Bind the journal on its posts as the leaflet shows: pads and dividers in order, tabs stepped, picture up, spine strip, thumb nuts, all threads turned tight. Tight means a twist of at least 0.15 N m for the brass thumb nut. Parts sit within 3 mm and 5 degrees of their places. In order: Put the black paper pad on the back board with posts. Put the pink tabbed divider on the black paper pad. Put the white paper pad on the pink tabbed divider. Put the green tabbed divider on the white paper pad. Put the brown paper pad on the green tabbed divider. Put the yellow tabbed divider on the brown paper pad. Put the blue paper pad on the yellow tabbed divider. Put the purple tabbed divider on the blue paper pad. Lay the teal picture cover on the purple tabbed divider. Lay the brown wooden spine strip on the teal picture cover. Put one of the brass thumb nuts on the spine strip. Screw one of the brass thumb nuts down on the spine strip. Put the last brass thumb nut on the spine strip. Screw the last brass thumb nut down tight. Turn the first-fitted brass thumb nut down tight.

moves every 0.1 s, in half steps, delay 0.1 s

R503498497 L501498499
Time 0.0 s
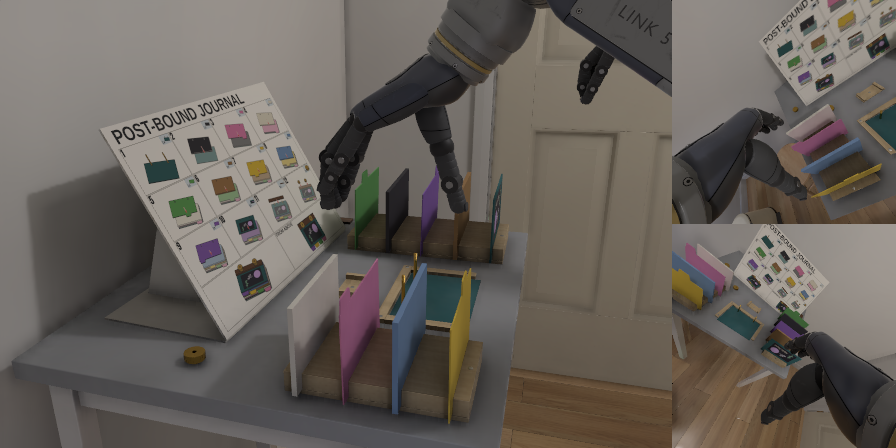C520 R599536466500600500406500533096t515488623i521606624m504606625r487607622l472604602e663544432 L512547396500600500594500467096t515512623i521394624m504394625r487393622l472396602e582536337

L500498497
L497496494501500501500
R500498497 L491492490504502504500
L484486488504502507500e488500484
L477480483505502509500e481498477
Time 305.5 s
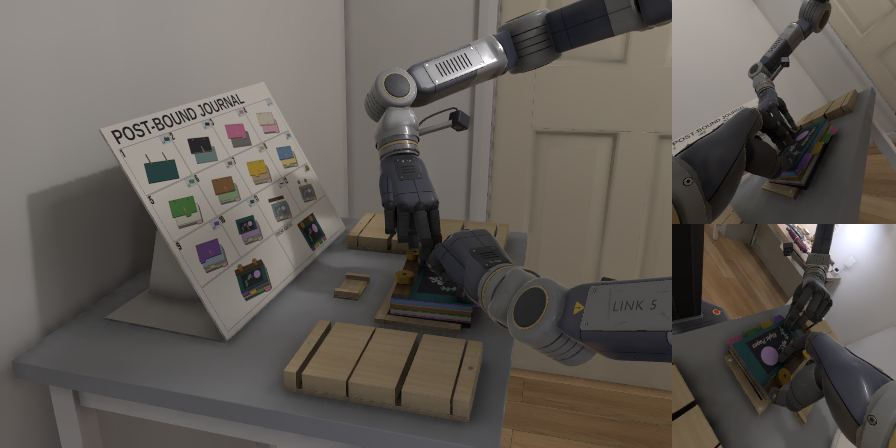C520 R527590465501600500519500402045t515518624i524575625m508580625r490540566l479539559e581523531 L537590438481570569518572433011t516465623i523439625m506440625r490460566l479461560e580546320

R497500499498418501500t501513498i499493499m500494499r500500497l501500497 Lt504528503
R502498499501416502500t501514497i499494499m501493499
R502498499501416502500t499493501i500504501m500499501r500500502l500500502e446480432
R502498499500440500500t499488502r500500502l500500502
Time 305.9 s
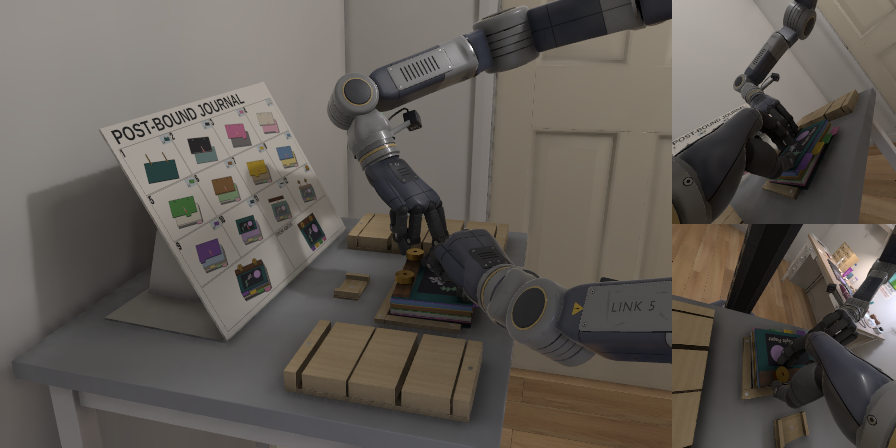C520 R526590466500600500571500430027t516529622i523569624m506574624r490540563l479539557e568521518 L537590438481569569518572433011t517465623i523439625m506440625r490460566l479461560e580546320

R502498499502474499500t498488502r500500502l500500502 Lt503528503
R503498501502494499500t500496500
Lt502529503
Rt500501500
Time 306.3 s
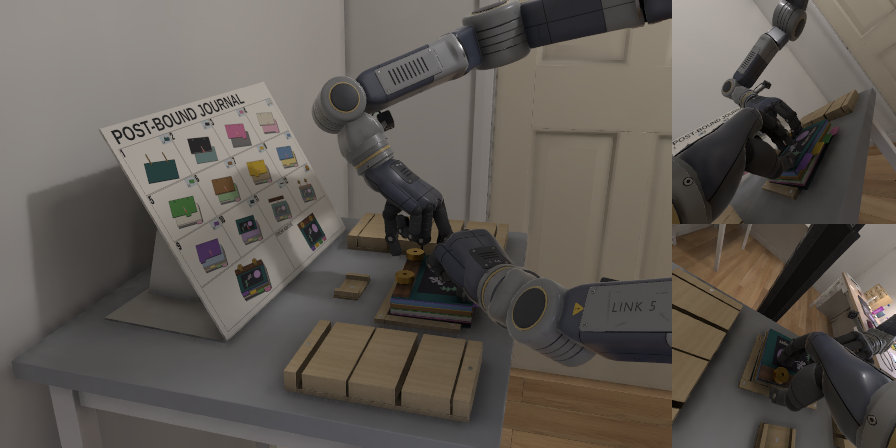C520 R526590465500600500588500452043t515517624i523575626m506575625r490540566l479539559e563518512 L537590438481569570518572433011t516465623i523439625m506440625r490460566l479461560e580546320

R502500499 Lt502528503
R499500498i500499500m500499500
Rt500505500i500495500m500495500
Ri500495500
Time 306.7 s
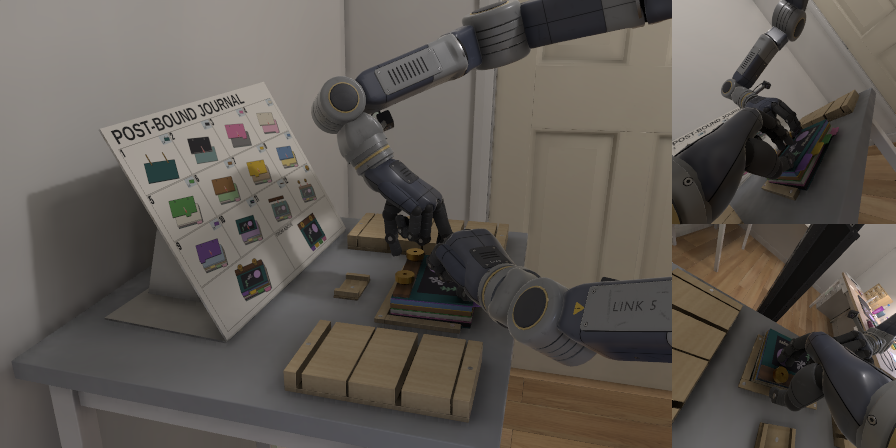C520 R526590465500600500588500452041t515518624i523574626m506575625r490540566l479539559e563518511 L537590438481569570518572433011t516465623i523439625m506440625r490460566l479461560e580546320

Rt500505500i500494500m500495500
Rt500504500i500494500m500495500 Lt502527503
Rt500504500i500494500m500495500
Rt500504500i500494500m500495500
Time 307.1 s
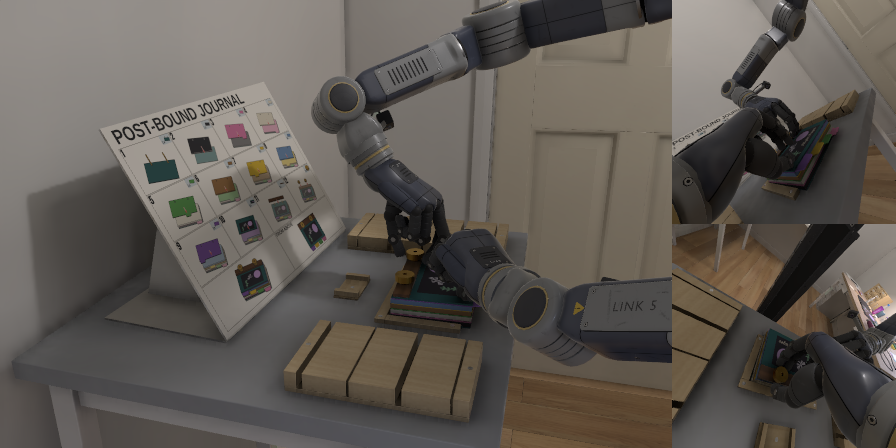C520 R526590465500600500588500452027t515524624i524566626m506568625r490540566l479539559e563518511 L537590438481569570518572433011t516465623i523439625m506440625r490460566l479461560e580546320

Rt500504500i500494500m500495500
Rt500504500i500499500m500495500
Rt500501500i500497499m500499500 Lt502526503
Rt500507498i499494498m500497498r500500499
Rt501512496i499492497m500495497r500500497l500500497
